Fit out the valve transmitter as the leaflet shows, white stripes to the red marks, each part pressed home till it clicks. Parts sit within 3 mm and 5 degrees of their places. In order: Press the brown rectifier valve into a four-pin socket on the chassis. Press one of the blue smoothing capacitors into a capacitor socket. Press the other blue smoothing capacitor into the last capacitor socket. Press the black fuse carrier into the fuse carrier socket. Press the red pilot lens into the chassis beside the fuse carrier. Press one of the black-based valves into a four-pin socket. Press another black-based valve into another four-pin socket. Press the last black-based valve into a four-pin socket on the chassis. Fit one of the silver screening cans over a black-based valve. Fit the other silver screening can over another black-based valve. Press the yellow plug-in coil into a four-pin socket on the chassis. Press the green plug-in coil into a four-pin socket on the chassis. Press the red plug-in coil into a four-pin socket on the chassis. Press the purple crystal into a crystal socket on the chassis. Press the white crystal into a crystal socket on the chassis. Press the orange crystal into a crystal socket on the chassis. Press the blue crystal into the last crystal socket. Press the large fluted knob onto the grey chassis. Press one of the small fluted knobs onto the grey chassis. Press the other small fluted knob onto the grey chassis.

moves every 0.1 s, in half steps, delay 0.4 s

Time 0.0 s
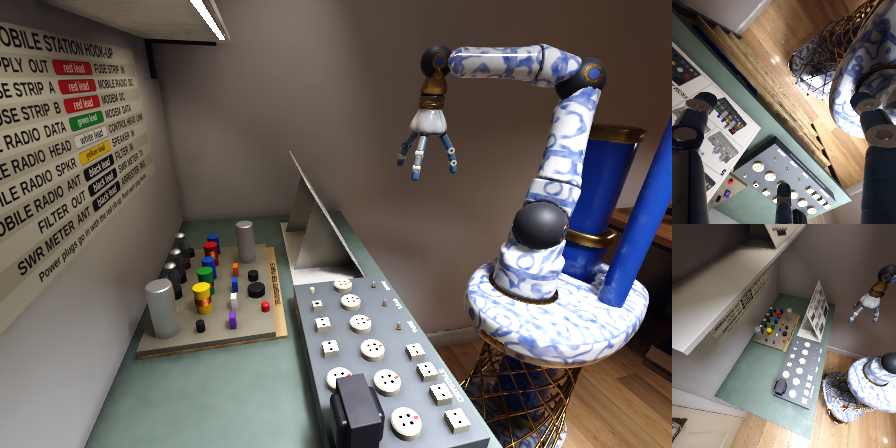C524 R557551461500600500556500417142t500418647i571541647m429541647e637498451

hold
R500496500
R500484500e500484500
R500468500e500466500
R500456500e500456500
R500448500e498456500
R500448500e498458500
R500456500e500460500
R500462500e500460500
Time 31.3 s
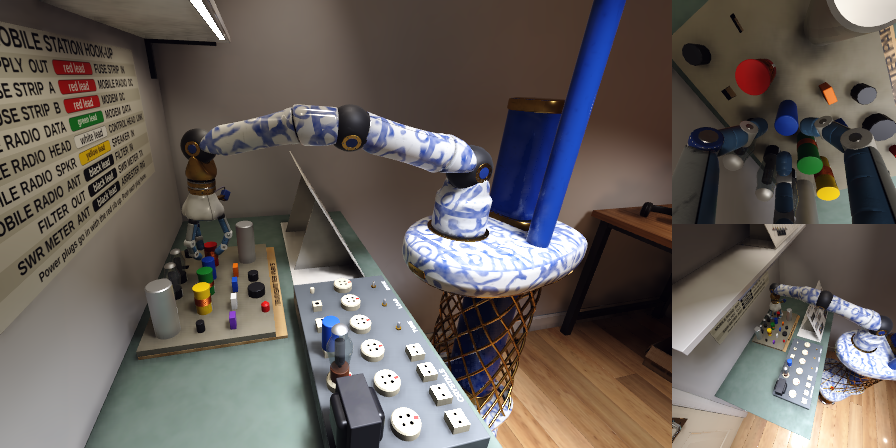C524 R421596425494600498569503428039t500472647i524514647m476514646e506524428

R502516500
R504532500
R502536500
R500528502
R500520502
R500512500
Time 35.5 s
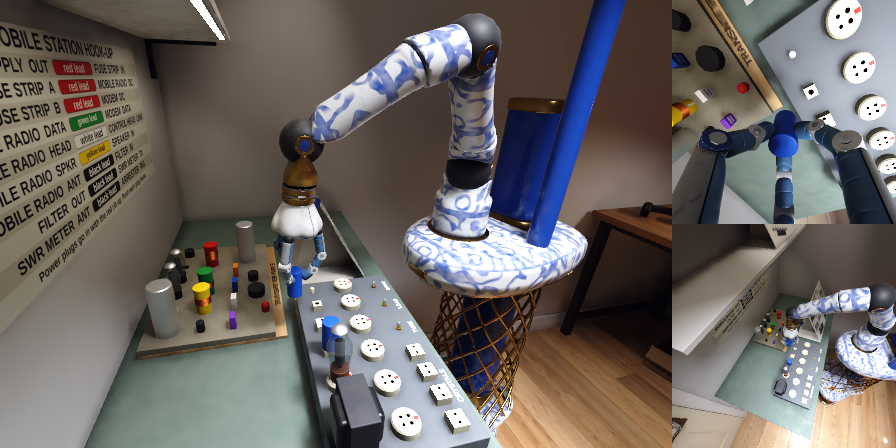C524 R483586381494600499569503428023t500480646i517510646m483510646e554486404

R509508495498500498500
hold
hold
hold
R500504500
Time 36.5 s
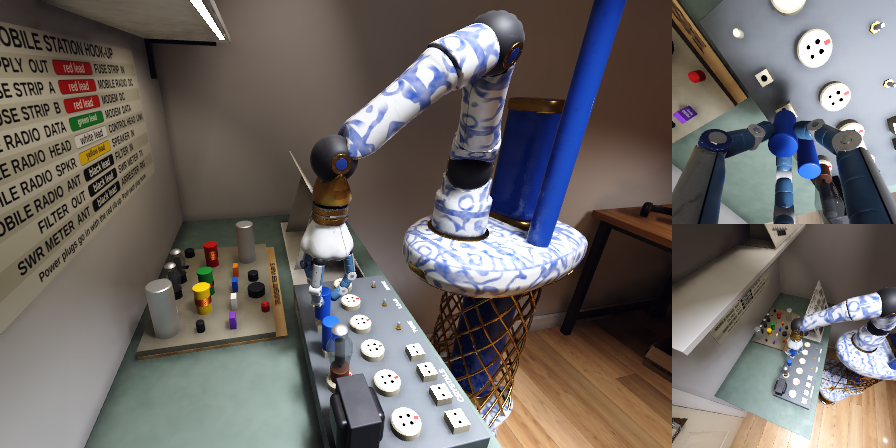C524 R496591372496600498569502428024t500480646i517510647m483510646e561486400

R500508500
R500506500
R500502500
R500504500
hold
R500512500t500517492i478487487m520488488
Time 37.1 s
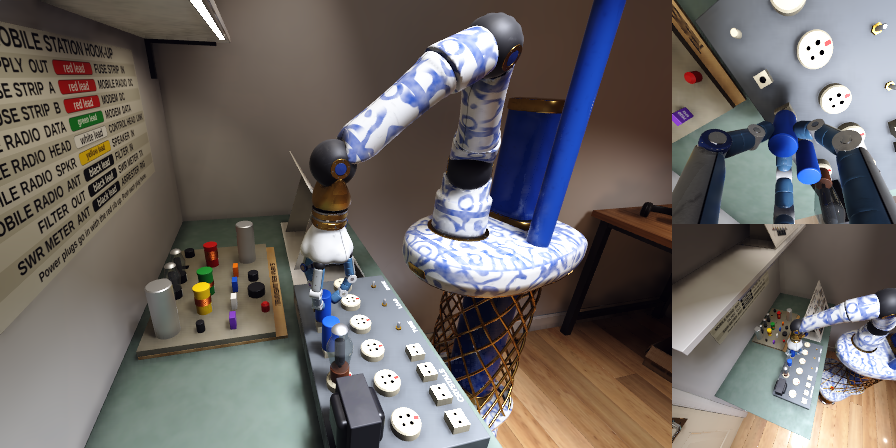C524 R496592372496600499570502428024t500480646i517510647m483510646e561486400

R500520500t500519491i476486485m523487486
R502524502t500521490i474484483m525485484
R502526502
R500522500t500521489m525486484
Ri474485483
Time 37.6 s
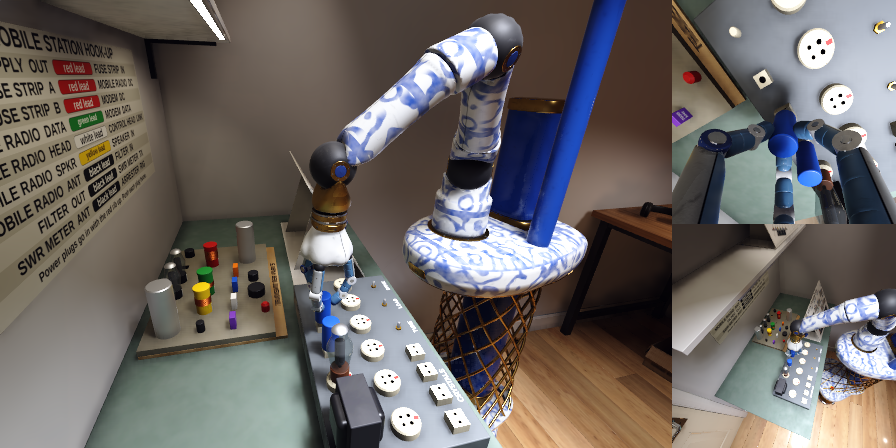C524 R495593372496600499570502428023t500480646i517510646m483510646e560487399

hold
R500518500
hold
hold
R500510500t500511496i486492493m514492494
R500504500t500499500i499500500m501500500
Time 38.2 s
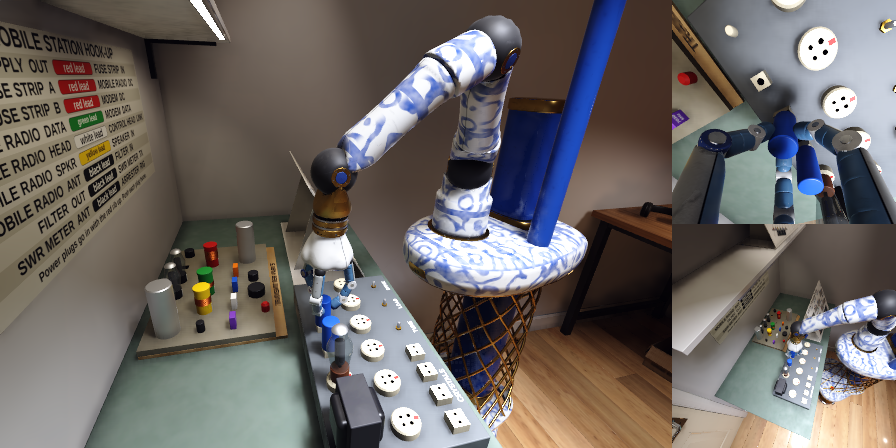C524 R496595372496600499570502428023t500481645i516510646m483510645e560487399

R500504500i501500500m499500500
R500504500t500499500i501501500m499501500
Rt500499500i501501500m499501500
Rt500498500i502501500m498501500
Rt500497500i503501500m497501500
hold
R500496500t500502500i499499500m502499500
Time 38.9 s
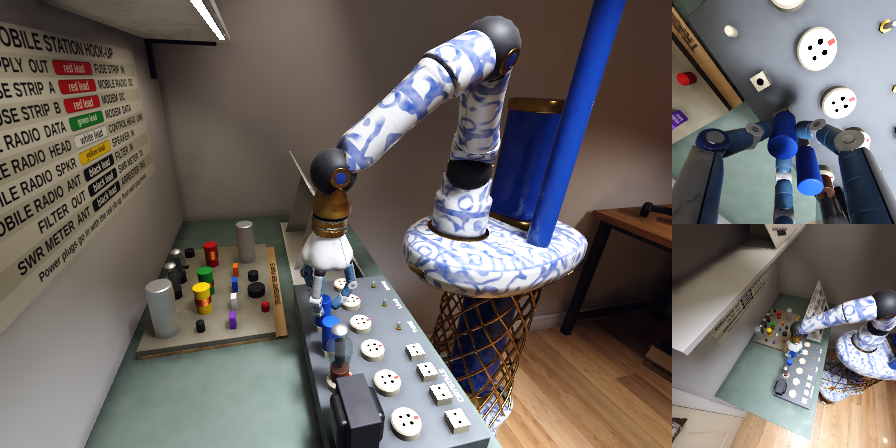C524 R496595372496600499570502428028t500478646i518511646m481511646e560487399

R498480500t500502500i496498499m503499500
R492462501t500509497i488493495m512494495
R469456504498496502500t500502500i499499500m502499500e497494510
R441460505496490503500t500504499i493496497m506497498
R417474506496486503500t500502499i493495496
R406488509495486505500t500505498i492495496m506497497
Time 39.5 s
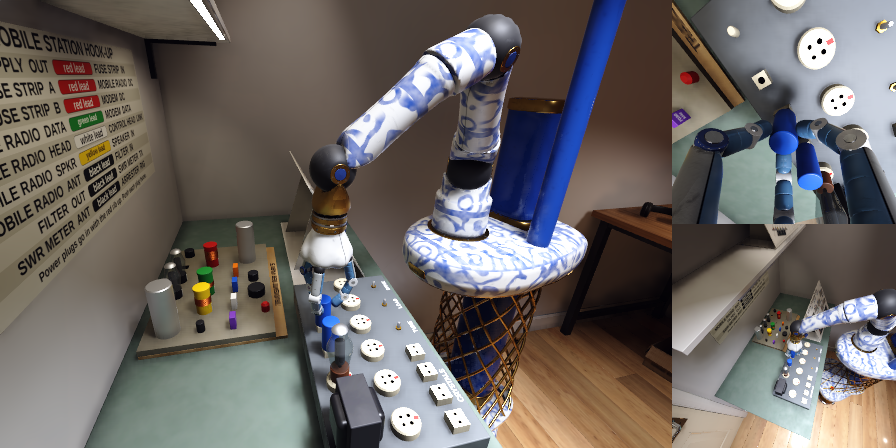C524 R495591372496600499570502428027t500478646i519511646m481511646e560486400

R402496508493486505500t500497502i504502503m496502503
R402500509493484505500m495503503
R400502510493484507500e435540504
R402504508493484507500i503502501
R402504508493484507500
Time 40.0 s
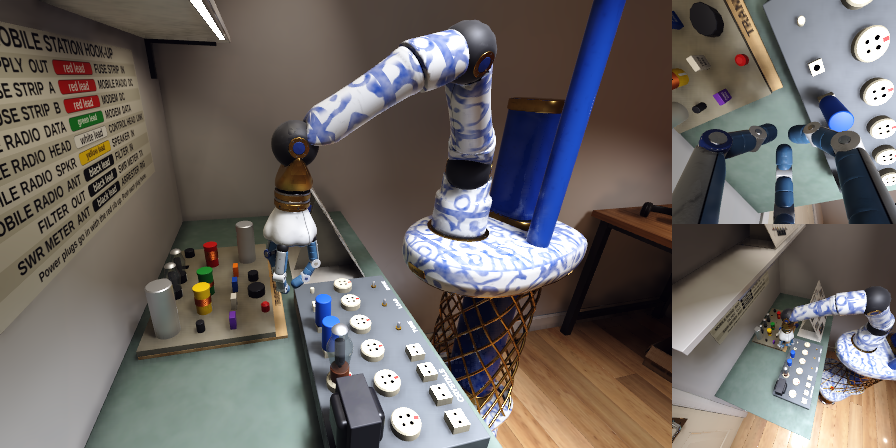C524 R476585374493600495577502436012t500484644i511506643m488507643e552489402

R402504508493484507500
R408506509493486507500
R421512507493488505500
R441518503493490505500
R462520501496494503500
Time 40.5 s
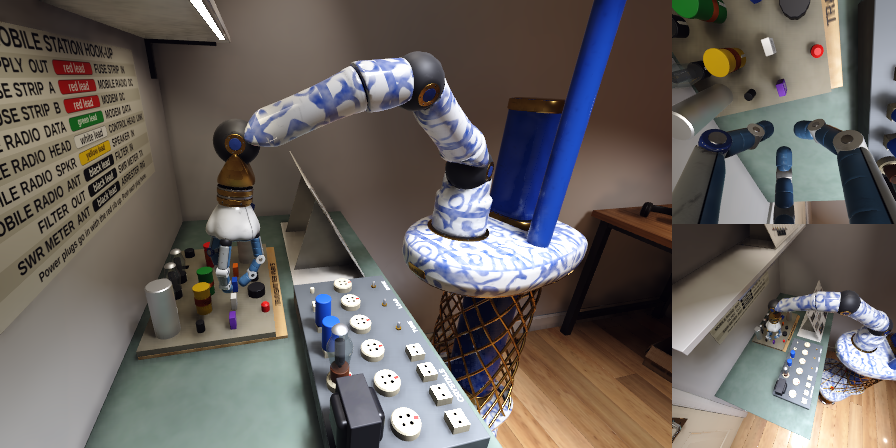C524 R447586376490599488586503449025t500479647i518510647m482510647e529503405

R482512500
hold
R500500500
R500500500
hold
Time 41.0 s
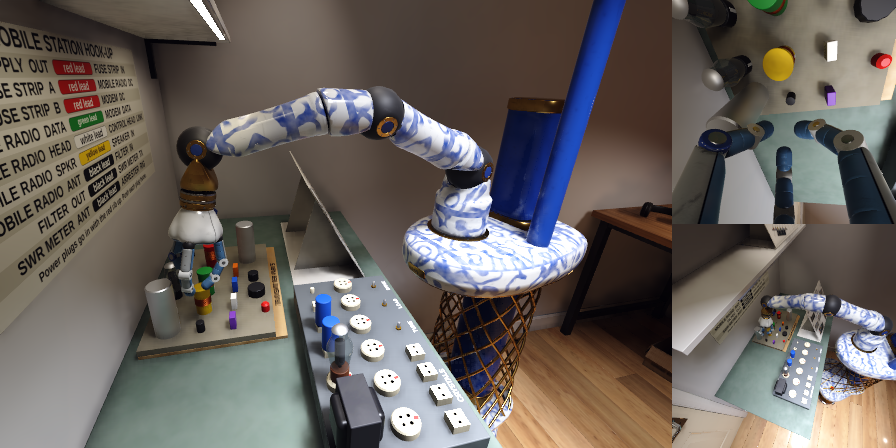C524 R434589377488598484589503455025t500479647i518511647m482510647e518515410

hold
R502522498
R504546498500498502500
R504558500
R502560500500500500500e495526489
R500562500e493532489
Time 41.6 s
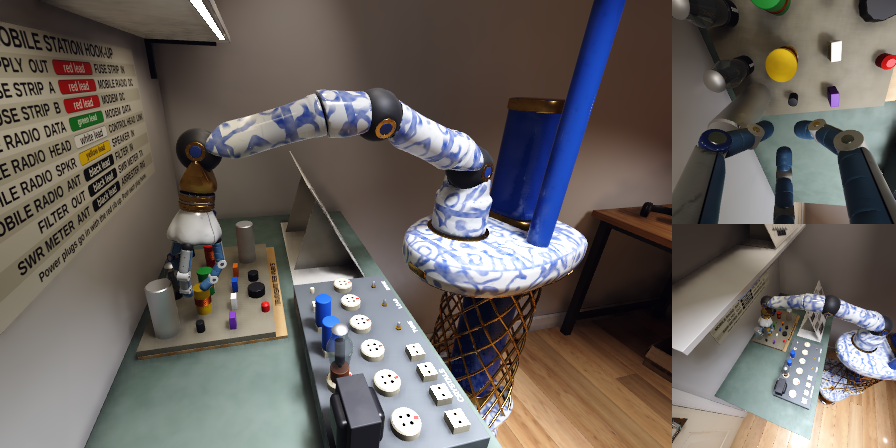C524 R433590377488598483589504455025t500479647i518511647m482510647e518515410

R500560500
R500544502
R502526502
R500514500
R500510500
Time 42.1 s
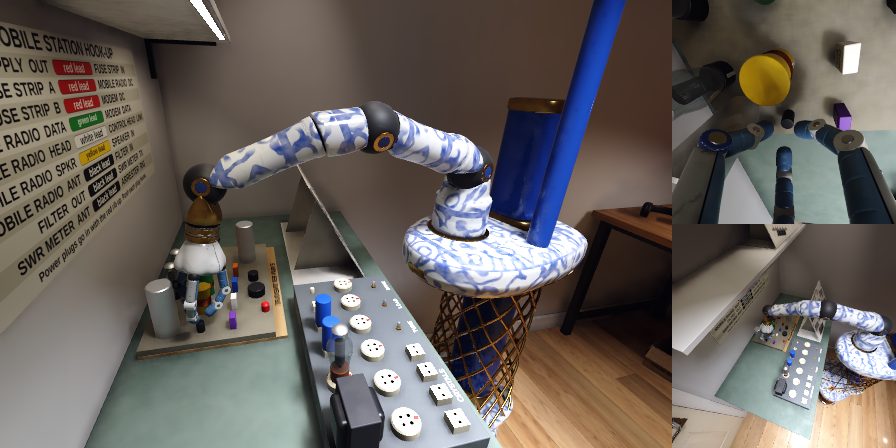C524 R434608376488598483590504456025t500479647i518511647m482510647e516522408

hold
hold
hold
Rt500505500i496497500m504497500
hold
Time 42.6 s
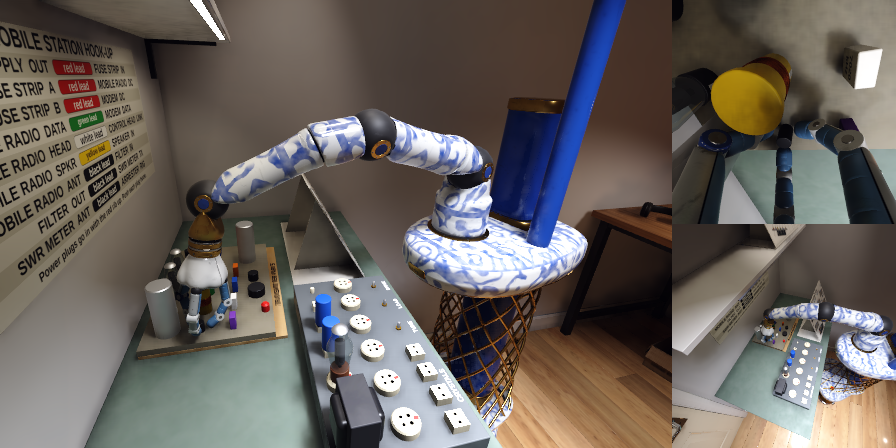C524 R434612377488598483590504456025t500479647i518511647m482510647e515524408

Rt500506500i496497500m504497500
Rt500506500i495497500m505497500
Rt500505500i495498500m505498500
Rt500501500i497499500m505497500
Rt500508496i490494494m510494494
Rt500516491i481489487m519489487
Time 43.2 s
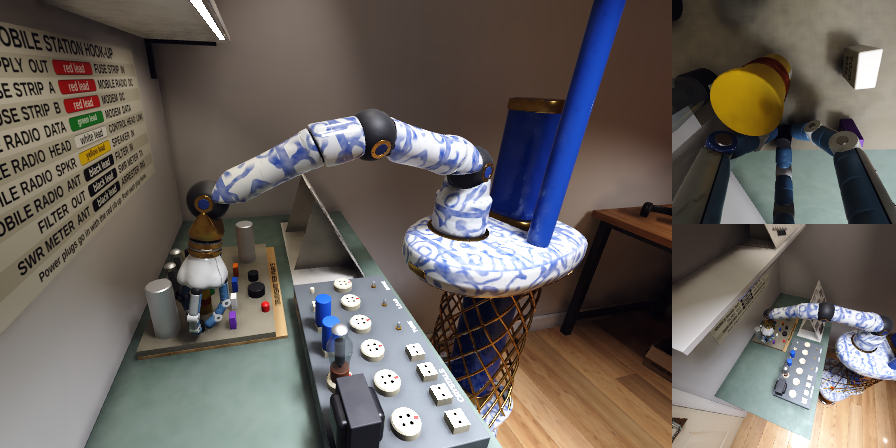C524 R434612377488598483590504456015t500485647i514508647m486508647e515524408

Rt500522486i473485479m526485479
Rt500518489i478487484m522488484
R500488500m521488485
R502468500
R512450501500504500500
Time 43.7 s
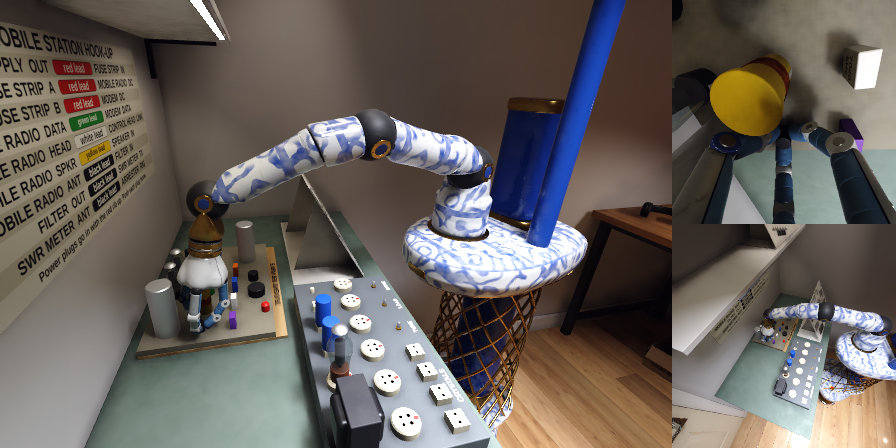C524 R434612377488598483590504456010t500487646i512507646m489506646e515524408

R528438503500512500500
R547440508502522498500
R567452510502530496500t500518490i477487484m522487484e563428477
R577468513502534496500t500520488i475486481m524486481e571432476
R581480514502534496500e569440480
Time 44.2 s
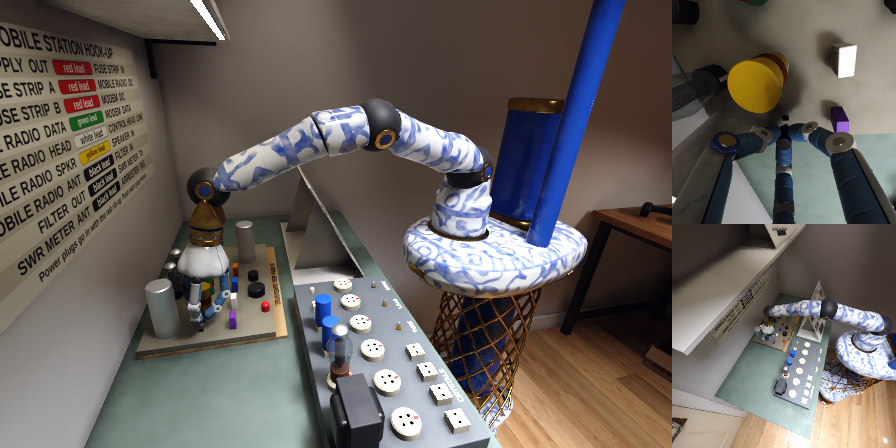C524 R436603377487598483588504452010t500487646i512506646m489506646e519516407

R581488514502534496500e566450484
R581492514502536496500i476486482m524486482e566456486
R581494514502536496500e564462485
R579496513502534496500
R579498511502534496500
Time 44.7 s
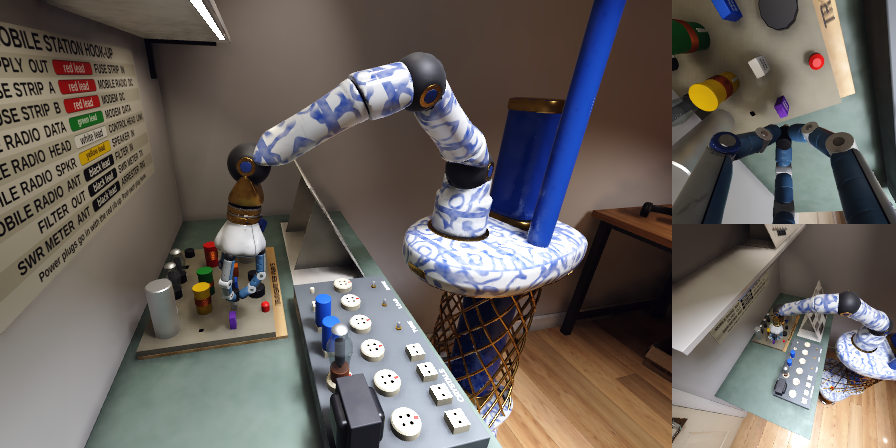C524 R456595380485598489570503429009t500488646i511507646m489506646e537498403

R579498511502536496500
R577498511502534496500
R571502512502530496500
R557510511504526497500
R541516507502518496500e528504485
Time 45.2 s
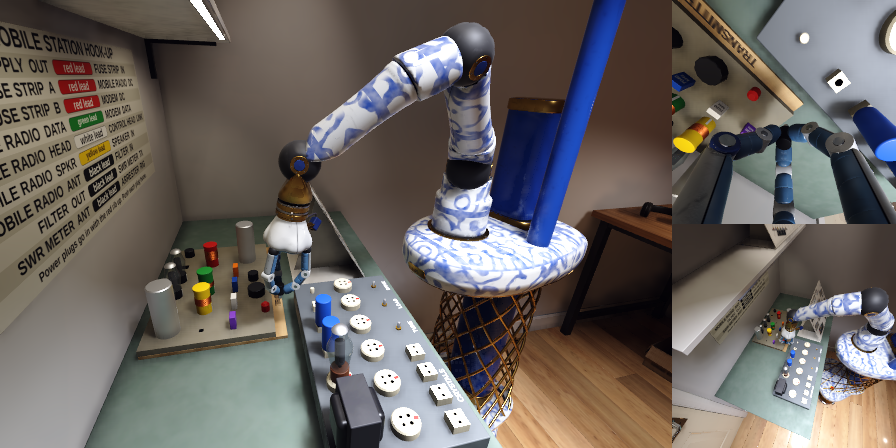C524 R478594384484599495543502410009t500488646i511507646m489506646e554488401

R526516503502510498500e516508488
hold
R502502500500502498500
hold
hold
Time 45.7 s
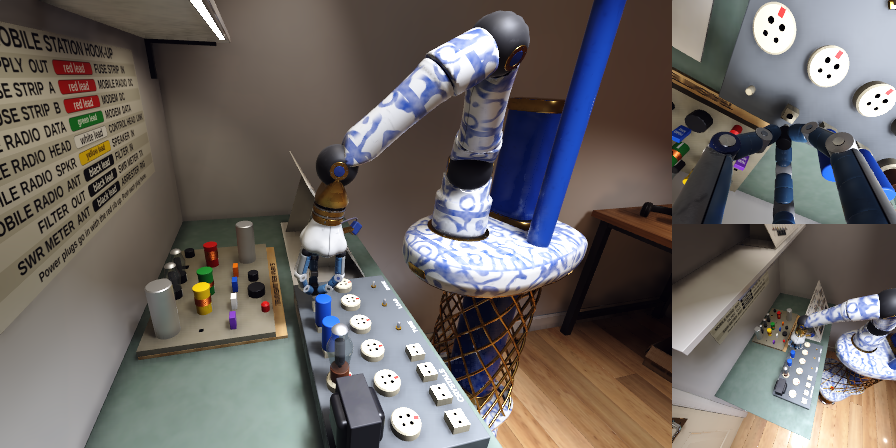C524 R491596386486599499525503403009t500488646i511507646m489506646e563486400

R500506500
R500512500500500498500
R500510500
hold
hold
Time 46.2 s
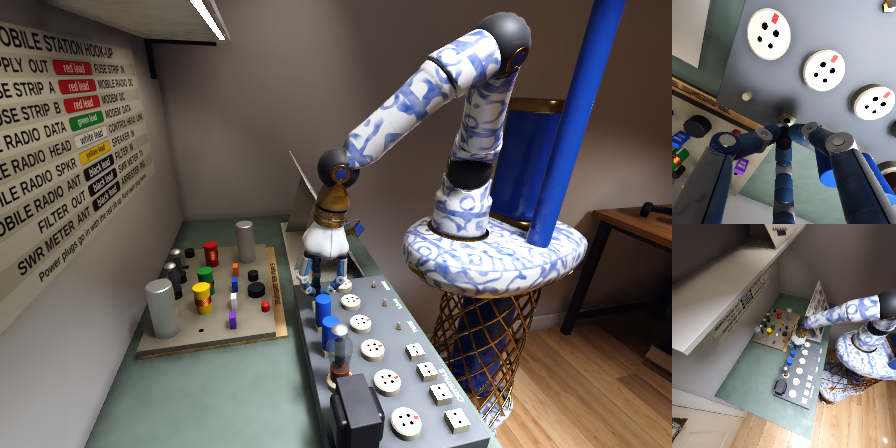C524 R492597386487599500523503403009t500488646i511507646m489506646e564486399

R500502502500500502500
R500506502i476485482
hold
R500502502
R500502500
hold
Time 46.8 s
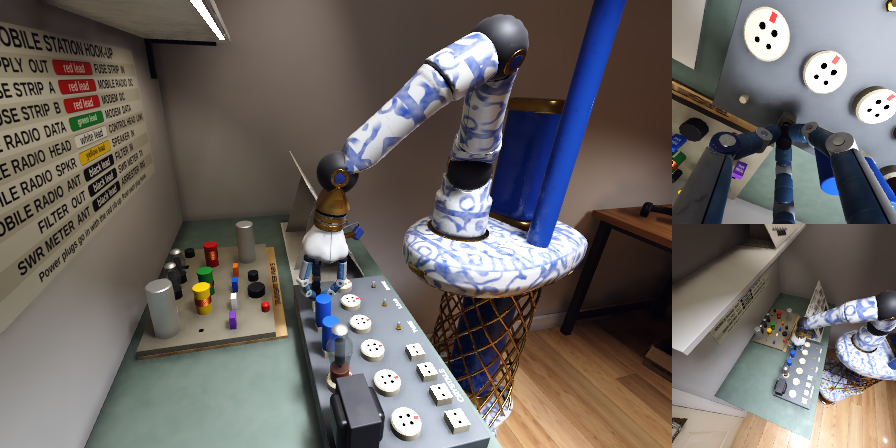C524 R492599386487599500523503403009t500488646i511507646m489506646e563487398

R500506500
R500508502
hold
R500504500
hold
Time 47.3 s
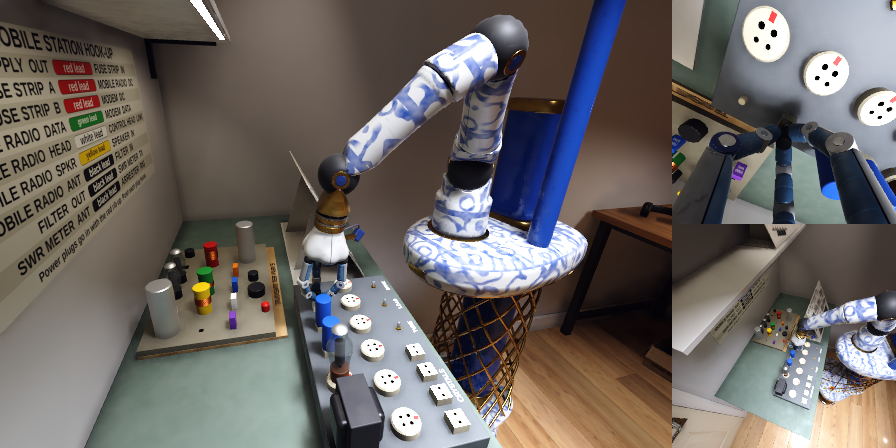C524 R492600386487599500523503403009t500488646i512506646m489506646e562487398

hold
R500510500
R500518500
R500522500
R500524500
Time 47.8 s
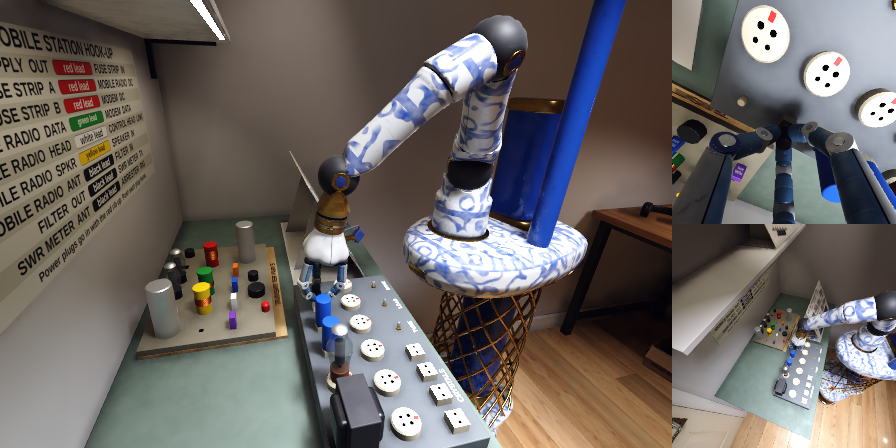C524 R492601386487599499523503403009t500488646i512506646m489506646e562487398

R500520500500500500500
hold
hold
R500508500t500515492i481489488m519489488
R500502500t500505498i493496497m507496497
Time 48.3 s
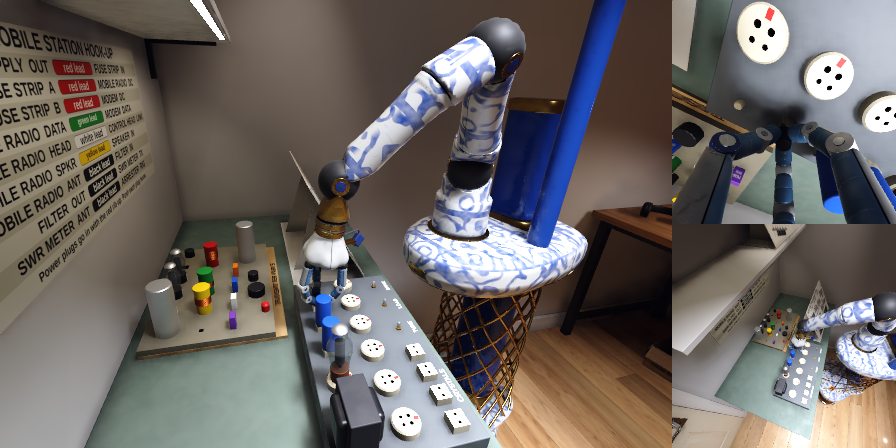C524 R492603386486599499523503403009t500488646i511506645m489506645e561488397

Rt500499500i501500500m500500501
Rt500499500i501500500m499500500
Rt500498499i501501499m499501499
Rt500498500i502501500m499501499
Rt500497500i503501500m498501500
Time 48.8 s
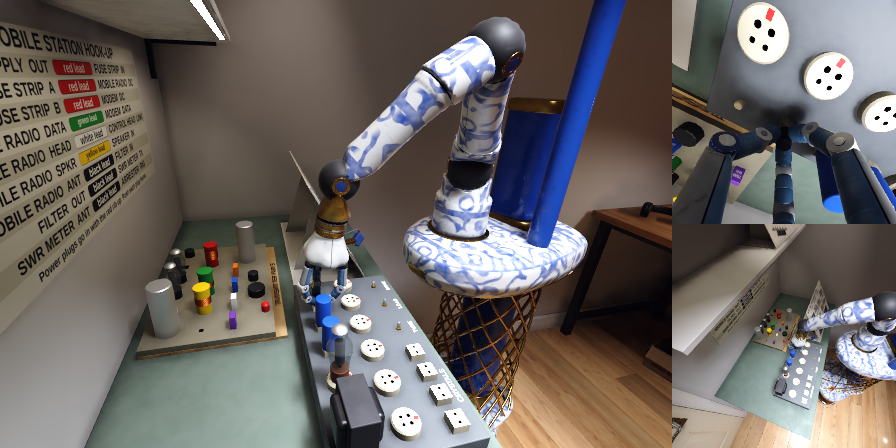C524 R492603386486599499523503403011t500487646i512507646m488507646e561488398

Ri503501500m498501500
R500496500t500498500i502501500m498501500
R498480500t500496500i503502500m497502500
R494464501i503502501
R477458505498504496500t500496501m497502501e499494506
